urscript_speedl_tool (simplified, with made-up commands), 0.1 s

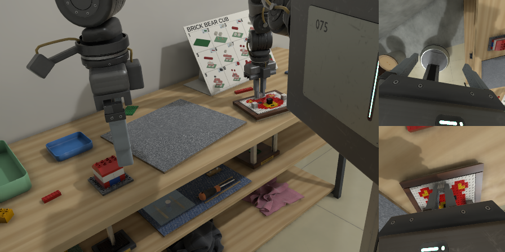R 221 556 1262, 0 100 0, 92 0 40, 15. L -126 263 473, 0 100 0, -24 0 97, 110. Base. Camera 594, -4 47 88, 100 8 0

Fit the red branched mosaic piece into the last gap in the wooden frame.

right: speedl(in_tool([0.000, 0.000, 0.000, 0.00, 0.00, 0.00]), a=5)
right: rq_move(182)
left: speedl(in_tool([0.000, 0.000, 0.000, 0.00, 0.00, 0.00]), a=5)
left: rq_move(0)
set_base([0.000, 0.000, 0.00])
